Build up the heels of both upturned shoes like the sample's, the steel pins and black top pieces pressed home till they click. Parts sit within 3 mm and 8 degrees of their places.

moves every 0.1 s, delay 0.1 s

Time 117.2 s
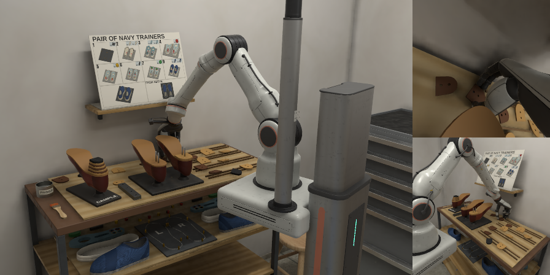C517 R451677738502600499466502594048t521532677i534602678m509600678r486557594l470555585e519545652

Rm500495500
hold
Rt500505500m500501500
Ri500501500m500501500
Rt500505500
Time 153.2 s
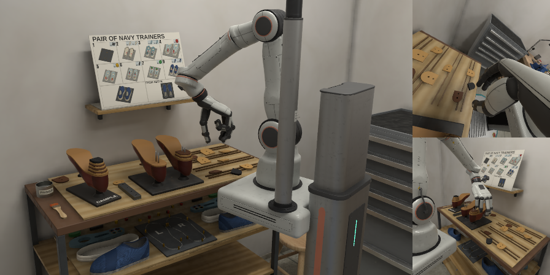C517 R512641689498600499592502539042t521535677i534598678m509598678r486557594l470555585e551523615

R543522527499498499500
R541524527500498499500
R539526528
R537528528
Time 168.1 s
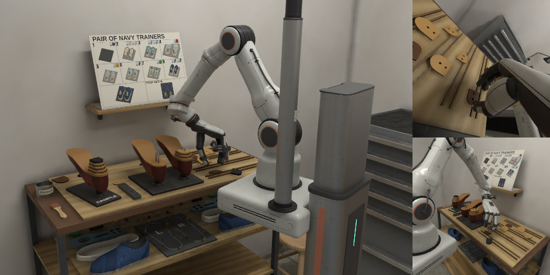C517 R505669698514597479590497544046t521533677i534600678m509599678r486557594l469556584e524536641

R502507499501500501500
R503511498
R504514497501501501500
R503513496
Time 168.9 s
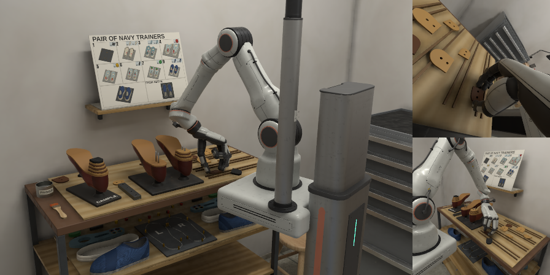C517 R506676697512597481590497543041t521534677i534597678m509598679r486557594l469556584e522538642

Ri500495500
Ri500495500
Rt500504499i500499499m500498499
Rt501508498i499498499m500496499r500501497l501500498
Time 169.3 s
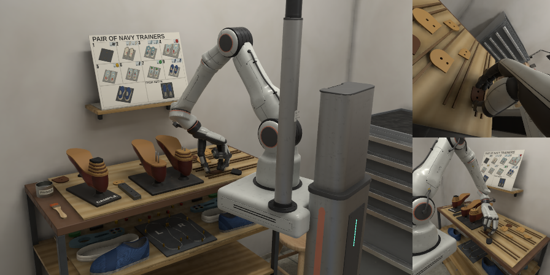C517 R506676697512597481590497543041t521534677i534593678m509598678r486557594l469556584e523538642

Rr500500496l501501496
Rr500500496
Ri500497499r500500496l500501497
R501499499
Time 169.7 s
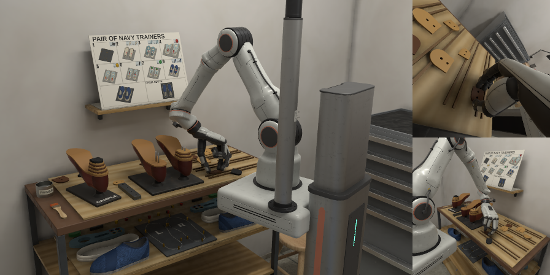C517 R506676697512597481590497543037t521537676i533593678m509597677r486557590l470556581e523538642

R501498499r499501497l500500498
R501498500
R500498500t500503500r500501498l500500498
R500496500t500504500i500499500m500498500r500501497l500501498
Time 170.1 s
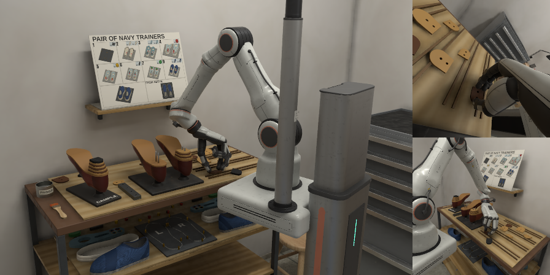C517 R506676697512597481590497543032t522540675i534591677m509595677r486558587l469557579e523538642

R500495500t500505499i500498500l501501497
R501495501t500505499m499497499r500501497
R501496501t500506499i499496500m499495499r500501497l501501498
R500497500t500507499l500501498
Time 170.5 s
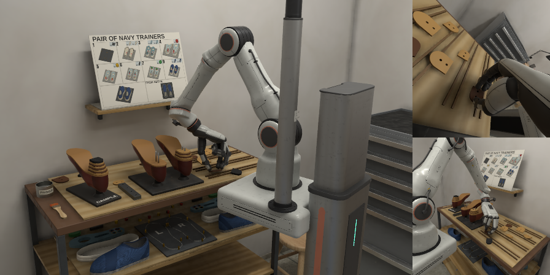C517 R506674698512597481590497543027t522543675i533588677m509595678r486559583l470558575e523537642

Rr499501497l500501498
Rr499501497l500501498
Rr499502498
R501498499500499500500
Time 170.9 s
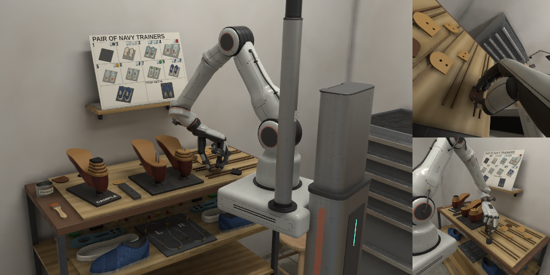C517 R506674698512597481590497543025t522544676i533586677m508595678r485560580l469559573e523537642

R500493499500497501500r500501499
R499486498501494501500
R496477493502488501500l500500499
R492469487502481501500
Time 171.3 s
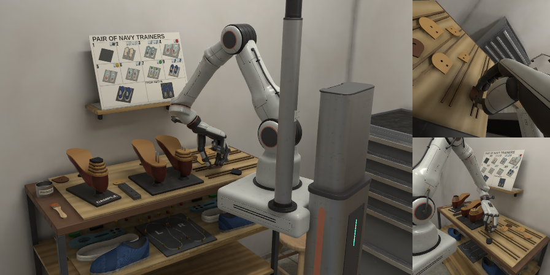C517 R505670697513598482587498550025t522544676i533586677m508595678r486561580l469560573e525535639

R488466483502476502500
R487468482503475503500
R486470484502474503500
R485472486502474503500
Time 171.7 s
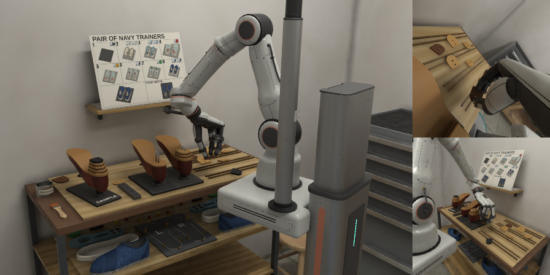C517 R500655690514599491563498577025t522544676i533586677m508595678r486561579l468560572e537526624

R484474487501474504500
R484475488501474504500
R483476490501474504500
R482477490500473504500
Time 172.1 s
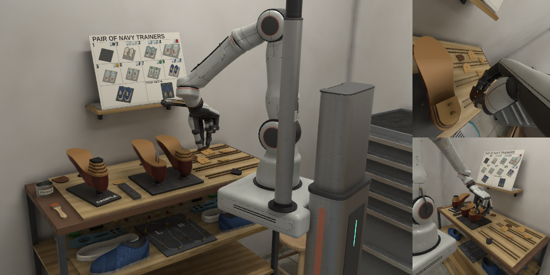C517 R491643685511599500522498597025t522544676i533586677m508595678r486561579l468560572e556522609

R481478491499473504500
R480478490499474505500
R479480488499474505500
R480484486498474504500
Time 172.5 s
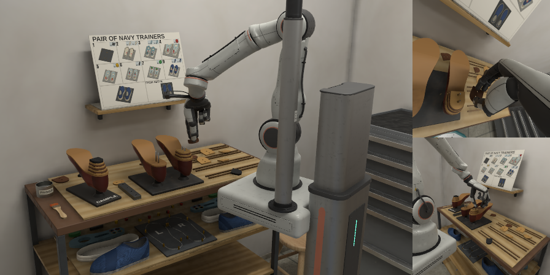C517 R482634680505600502481499598025t522544676i533586677m508595678r486561579l468560572e569523601

R482492484498476504500
R486499483498479504500
R492505488498486503500
R498508495498493502500
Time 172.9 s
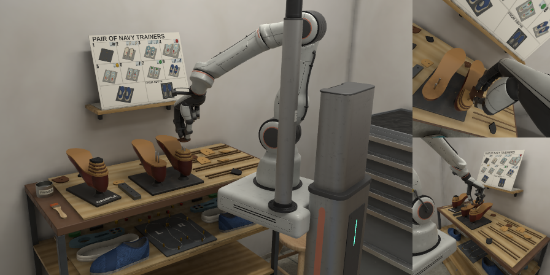C517 R475633673501600502452499588025t522544676i533586677m508595678r486561579l468560572e575524598

R500507499
hold
hold
R501500501500500501500
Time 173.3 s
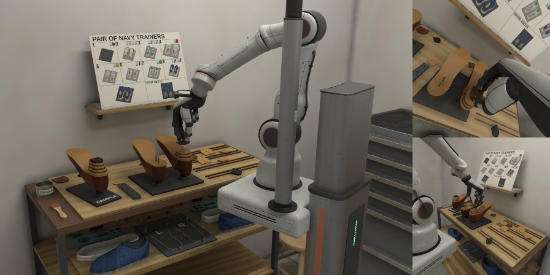C517 R475634673500600500450500586025t522544676i533586677m508595678r486561579l468560572e574523598

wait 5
R500500500
hold
hold
hold
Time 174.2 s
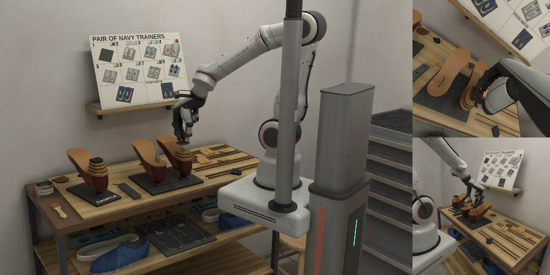C517 R475635673499600500450499586025t522544676i533586677m508595678r486561579l468560572e574523597

R500503500500498500500
R500506500500497499500
R500508500499498499500
R500508500499498500500
R501506501
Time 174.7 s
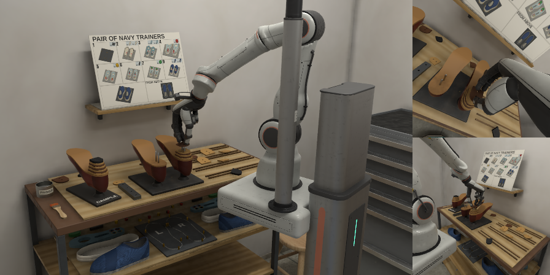C517 R475637673500600500447501585025t522544676i533586677m508595678r486561579l468560572e572523599

R501504502
R501503502
R501502501
R501503501
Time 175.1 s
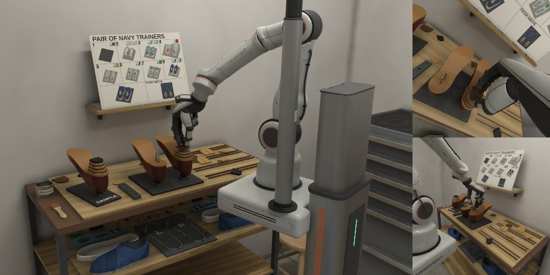C517 R475639673500600499446501584025t522544676i533586677m508595678r486561579l468560572e571523599

R500505500
hold
hold
hold
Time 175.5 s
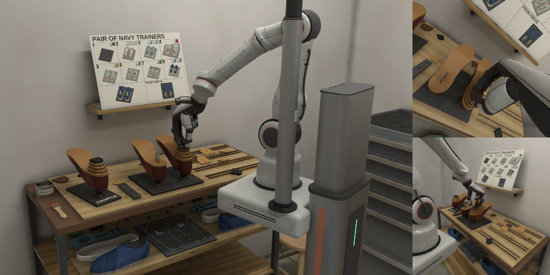C517 R475641673500600499446501584025t522544676i533586677m508595678r486561579l468560572e570523600

hold
hold
R500499501
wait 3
R501501500
R501503500
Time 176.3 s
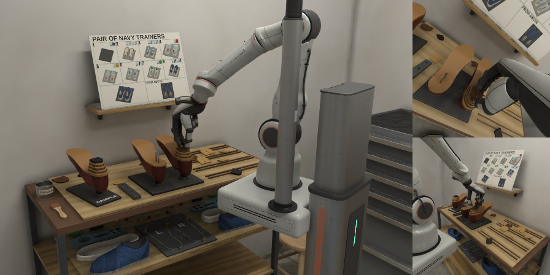C517 R475641674500600499446500584026t522544676i533586677m508595678r486561579l468560572e570523600

R500505501
R500505501
Rt500503499i501503500m500497499r500499502l501499502
Rt500497500i501508501m500502500r500498505l501497507
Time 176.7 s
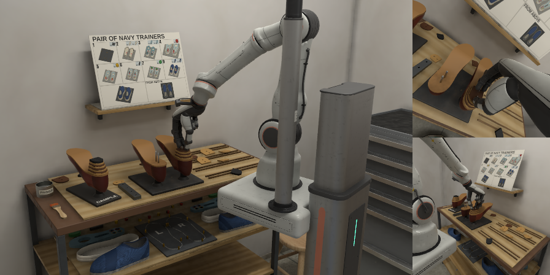C517 R475643674500600499446500584025t522543676i532586677m508594678r486561579l468560572e569522600

Rt499492501i501512501m501504500r500497511l502495509
Rt499491501i501512501m501505500r500498507l501497509
Rt500494501i501511501
Rt500498500i500503500m500501500r500500503
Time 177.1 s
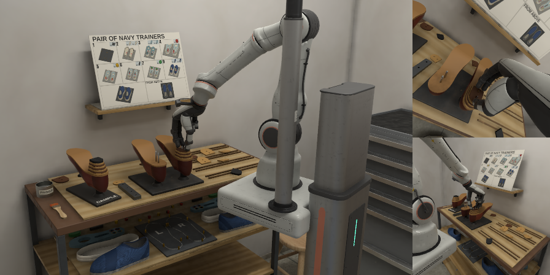C517 R475643674500600499446500584040t521536677i534597678m509598678r486558589l469555582e569523600

Rl501500502
Ri500498500r500500503
Rr500500503
hold
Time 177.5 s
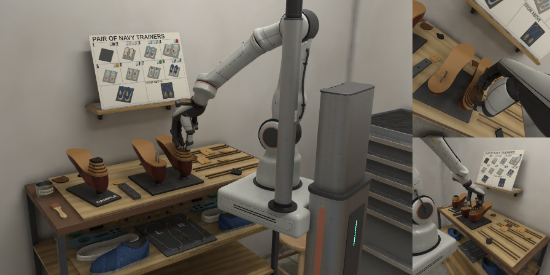C517 R475643674500600499446500584042t521535676i534598678m509598678r486557593l470555584e569522601

hold
R501493500
R502487501t500502500i500498500m500498500
R506486507i499500500m500499500
R511490516499500499500t500506499i499498499m500498499r500500498l500501498
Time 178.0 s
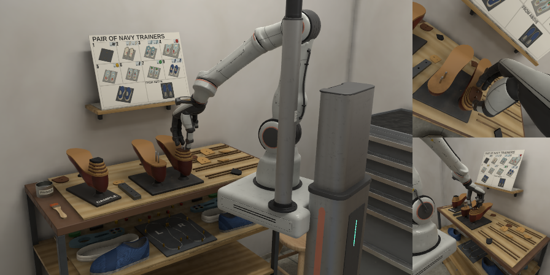C517 R475639674500600500446500584040t521536676i534597678m509597678r486557594l470555585e571523599

R516499526497500497500t500499500i500501500m499500500r500500501l500501500
R520508534497499497500t500503500i500498500m500498500r500500499l500500499
R521515540497499497500t500506499i500497500m500496500r500500496l501501497
R522519541497500497500t501511498i500494499m500495499r500500496
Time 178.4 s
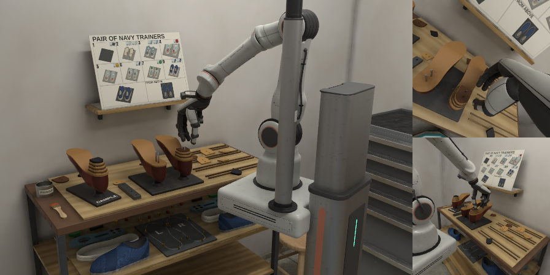C517 R482640686503600495445506584036t521539676i533596678m509596677r486557593l469555584e564522602

R522522542497500497500t500498500i500502500m500501500r500500502l500500502
R522523543498499496500i500501501m500502501r500500503l500500503
R522523543498499496500t499493502m500502501r500500503
R523523542497500497500r500500501l501500501
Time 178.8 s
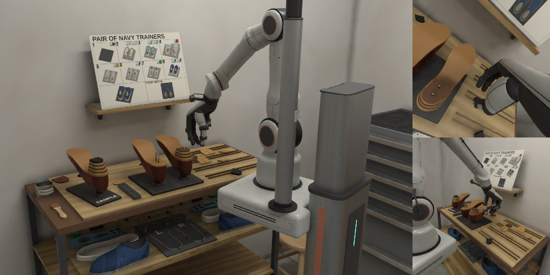C517 R490649702507599490445512583033t522541676i533595678m509595677r486557593l469556584e555522613

R525523542498500497500
R526522541498499496500
R527520540498499496500
R529518539498499497500
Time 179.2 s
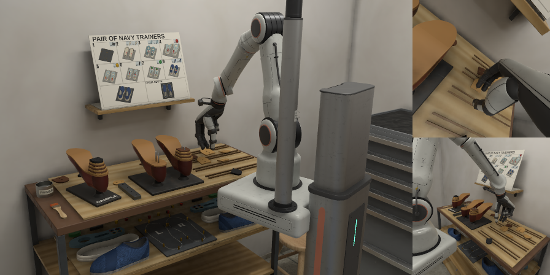C517 R501659720512598484445520581035t521538677i533595678m509595678r486557594l470556585e549526632

R528515532499500497500
R526514526500500497500
R518512514
R509510504501500499500
